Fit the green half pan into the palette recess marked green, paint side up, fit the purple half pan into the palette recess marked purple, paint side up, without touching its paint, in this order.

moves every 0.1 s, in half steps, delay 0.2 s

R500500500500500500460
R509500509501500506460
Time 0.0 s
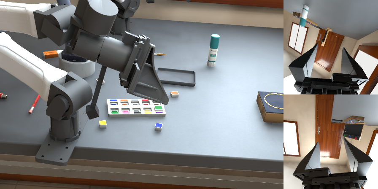C531 R519628456593538498491527596075 L548628618577538450549514586075

R520500524503500512472
R533500543506502522500
R542498557509506529500
R542502575510506534500
R536506590509506539500
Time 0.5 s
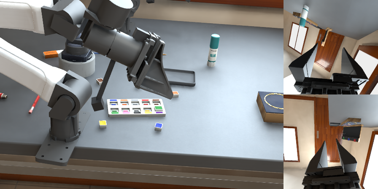C531 R523628461588548500487523597032 L548628618577538450549514586075

R519516600510506541500
R497524604511508547500
R474534595509508549500
R458544586508506550500
R455552566506506546500
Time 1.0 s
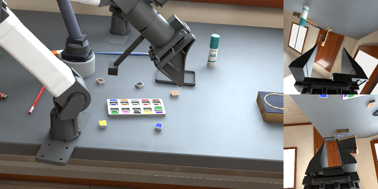C531 R527632483567574503485509598032 L548628618577538450549514586075

R462558549505506541500
R473554535505504531500
R483546520503500520500
R493530507
R498516503
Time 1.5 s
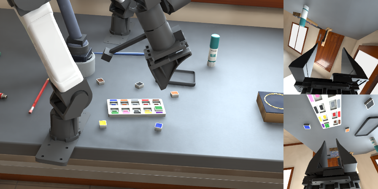C531 R519644496539592505487500599032 L548628618577538450549514586075

hold
hold
R502504501
R501514498500502503500
R500524493499502504500
R500536490499500509500
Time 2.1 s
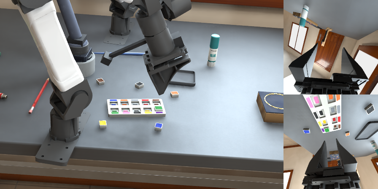C531 R518646496538592505487500599032 L548628618577538450549514586075

R500542490499498509500
R502540494498498506500
R501534498
R502524501
R502516501502500501500
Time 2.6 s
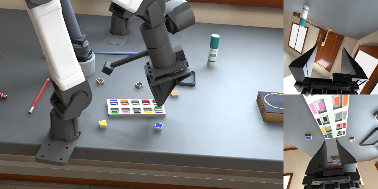C531 R518654494533594503487501599032 L548628618577538450549514586075

hold
hold
R499502502
hold
hold
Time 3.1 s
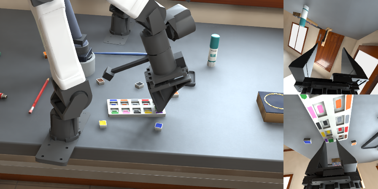C531 R518657494532595503488501599032 L548628618577538450549514586075

R500500503
R499500504500500500490
hold
hold
hold
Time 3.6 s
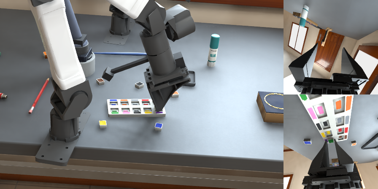C531 R518657494532595503487501599022 L548628618577538450549514586075

R502500501500500500491
hold
hold
R499494502
R496486502501500498497
R487472501
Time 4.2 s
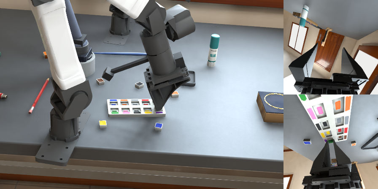C531 R518657494532595503487501599015 L548628618577538450549514586075

R477464498
R453464493497500500500
R431472490
R413484487497500500500
R409494486497500500500
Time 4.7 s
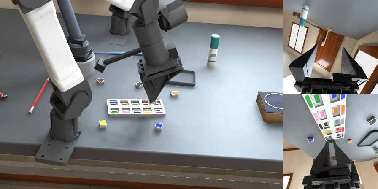C531 R512651494533594504486501599015 L548628618577538450549514586075

R416504487
R430510487497500500500
R449516488
R469516492
R485512494
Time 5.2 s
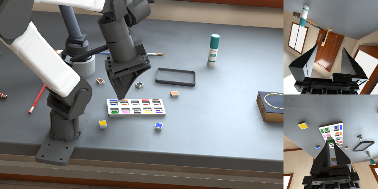C531 R493651492533594503485502599015 L548628618577538450549514586075

hold
hold
hold
R500508490498504499500
R500514486498506499500
R501514488498506499500
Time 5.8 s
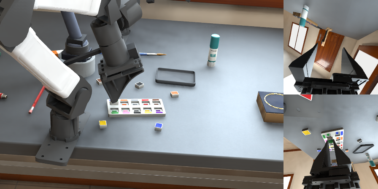C531 R492653491532595503485502599015 L548628618577538450549514586075

R502510494
hold
hold
hold
R506504502
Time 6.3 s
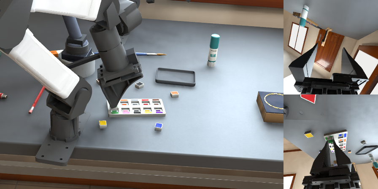C531 R491655489532595502487503599015 L548628618577538450549514586075

R509506501
hold
hold
R502500501498500499500
hold
hold
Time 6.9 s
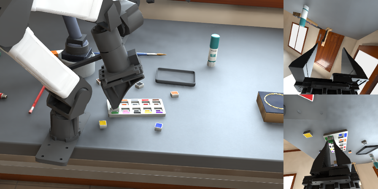C531 R492656490533594501488503599015 L548628618577538450549514586075

R500500503503500500500
R499500504
R499500504502500501500
hold
hold
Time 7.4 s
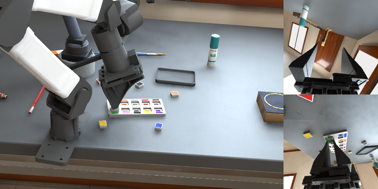C531 R492656490533594502488503599015 L548628618577538450549514586075

hold
R502498504
hold
hold
R500500503503500500500
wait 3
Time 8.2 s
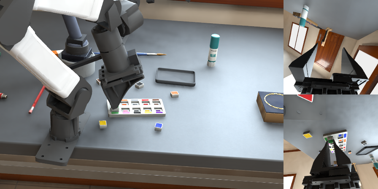C531 R492656490532595501488503599015 L548628618577538450549514586075

R500502503
R500504503
R502506501
R502508501
R502508501
hold
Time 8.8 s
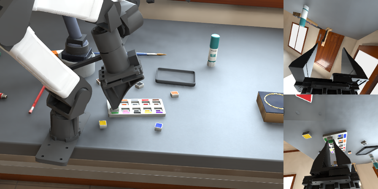C531 R492656490532595502488502599015 L548628618577538450549514586075

hold
hold
R500502503
R500504503
hold
hold
R502502501
R502500501500500500511
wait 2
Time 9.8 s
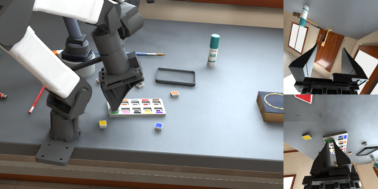C531 R492657490532595502488502599015 L548628618577538450549514586075

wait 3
R502486504
R501472506
R497456518500502497500
R492448531499506494509
R479450554499508492500
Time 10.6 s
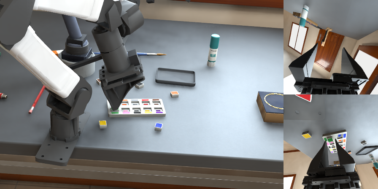C531 R492654491532595502487502599026 L548628618577538450549514586075

R458458569497510490500
R431470569497512490500
R412482555498512489500
R409496528497510490500
R420508509496510492500
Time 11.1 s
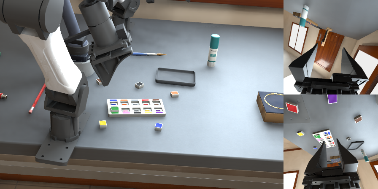C531 R485645503538592499493504600035 L548628618577538450549514586075

R444516496496506495500
R464520496498504496500
R481516496
hold
R497504500
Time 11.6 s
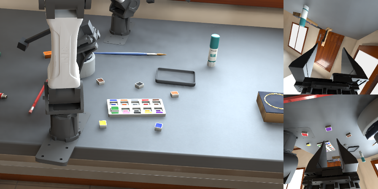C531 R469646506544590495499506600035 L548628618577538450549514586075

hold
R497504500
R498518499
R501534498500502503500
R500542500
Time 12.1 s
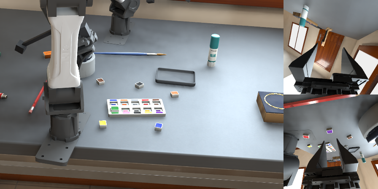C531 R468648506544590495499506600035 L548628618577538450549514586075

R500540500500502503500
R500530500
R500522500
hold
R498506499
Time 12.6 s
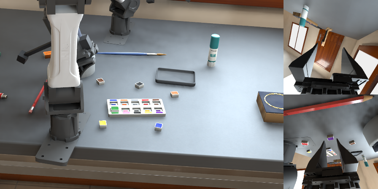C531 R468655506543590494501506600035 L548628618577538450549514586075

hold
hold
R499500502502500501500
R499500504502500501490
hold
R499500502
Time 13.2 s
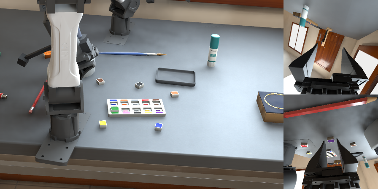C531 R468657505543590494501506600035 L548628618577538450549514586075

hold
R499500502500500500491
hold
R499498502500500500497
R499490502
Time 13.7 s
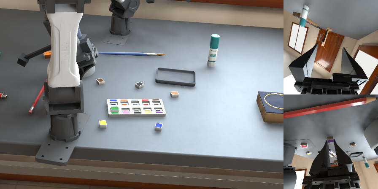C531 R468657506543590494501506600018 L548628618577538450549514586075

R502480504
R515472513
R530468524502496501500
R546470533503480500500
R557476534503460500500
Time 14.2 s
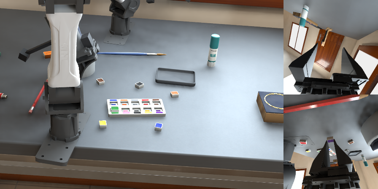C531 R471652508542591495500505600018 L548628618577538450549514586075

R570480533504446498500
R581484531504440498500
R583486525504436498500
R583488515504436498500
R581492504504436498500
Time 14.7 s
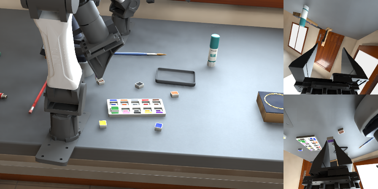C531 R484649515540591512466502594018 L548628618577538450549514586075

R578494494506436499500
R574494486506434499500
R571494480507434500500
R563496471506436502500
R556498466506436502500
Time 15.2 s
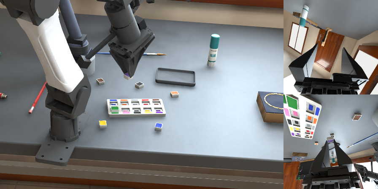C531 R501647514528590533425500566018 L548628618577538450549514586075

R548500461506436502500
R541504456505436503500
R534506453504438505500
R525506454502440504500
R517508458502448504500
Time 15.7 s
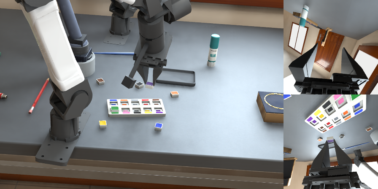C531 R513647505505590544402496520018 L548628618577538450549514586075

R512510467503458502500
R509516474503474502500
R506518482
R504514491
hold
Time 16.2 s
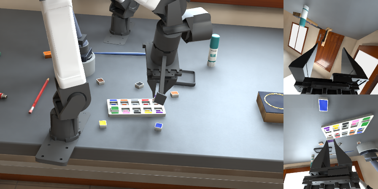C531 R517650497489589544401494487018 L548628618577538450549514586075

hold
hold
R502506504500498500500
R502512504498496499500
R505516503498494496500
R505518503498494496500
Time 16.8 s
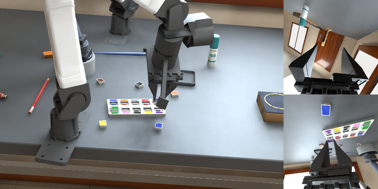C531 R517652496488589543401493486018 L548628618577538450549514586075

R503516502
R502512501
hold
hold
hold
